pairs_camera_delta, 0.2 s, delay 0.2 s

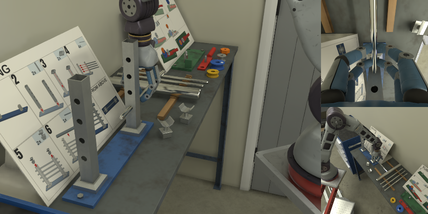R -54 -37 1006, 0 88 48, 95 16 -29, 6, tips 18 -11 146, 18 11 146, -18 11 146, -18 -11 145. Base. Camera 539, 0 -88 -47

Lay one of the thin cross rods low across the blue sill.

position x=-2 y=+3 z=-5 rotation rx=-0.2 ry=+0.0 rz=+0.0 grip=-6 thumb thumb_x=+0 thumb_y=+8 thumb_z=-3 index index_x=+0 index_y=-12 index_z=-5 middle middle_x=+0 middle_y=-12 middle_z=-5 ring ring_x=+0 ring_y=+11 ring_z=-4 | base forward=+0 left=+0 turn_left=+0.0
